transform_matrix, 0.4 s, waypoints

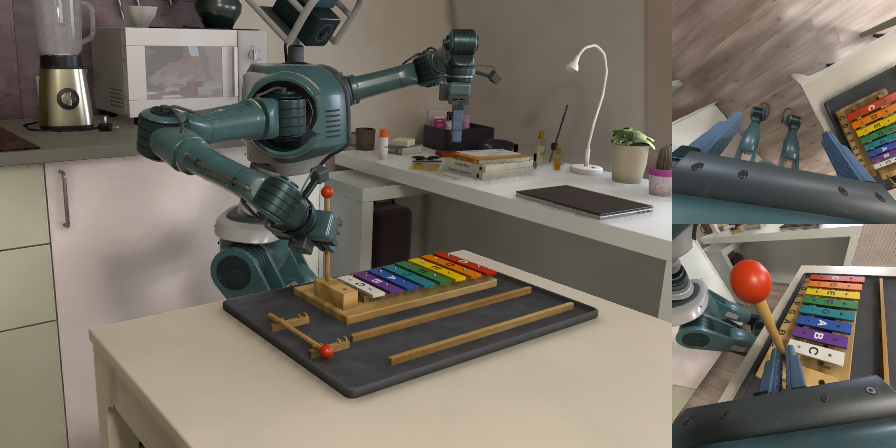R 186 -487 967, 26 79 -56, 96 -29 3, 7. L 417 2 1113, 0 0 -100, 0 -100 0, 110. Base. Camera 369 -1697 1334, -13 96 -26, 99 14 2
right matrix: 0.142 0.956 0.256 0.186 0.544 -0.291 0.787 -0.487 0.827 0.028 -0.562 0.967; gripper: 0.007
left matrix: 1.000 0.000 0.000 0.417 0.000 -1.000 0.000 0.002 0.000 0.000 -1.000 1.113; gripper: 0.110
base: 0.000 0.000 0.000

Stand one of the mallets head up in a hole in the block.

right matrix: 0.143 0.956 0.254 0.185 0.544 -0.291 0.787 -0.487 0.827 0.026 -0.562 0.956; gripper: 0.000
